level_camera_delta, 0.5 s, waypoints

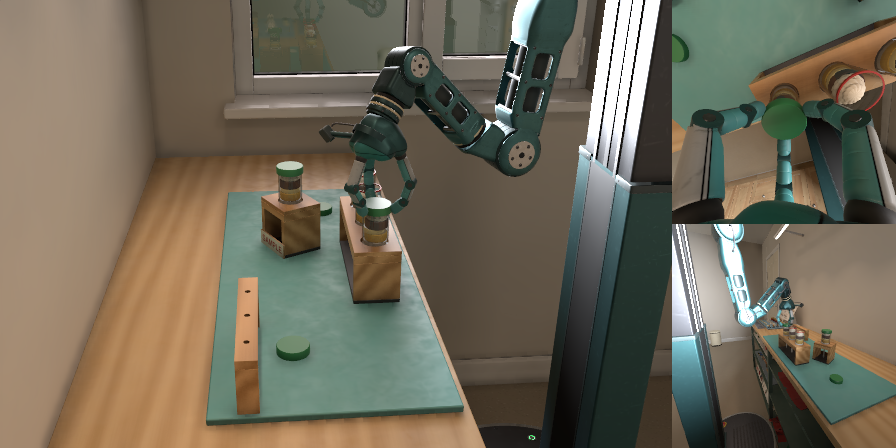R 73 515 1263, 0 100 1, 73 -1 69, 50, tips 0 -33 152, 29 17 152, -28 16 151. Base. Camera 703, 0 40 92, 100 0 0

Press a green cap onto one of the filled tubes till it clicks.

R498497498500500500485t500513495i483490493m516491493 B500500500
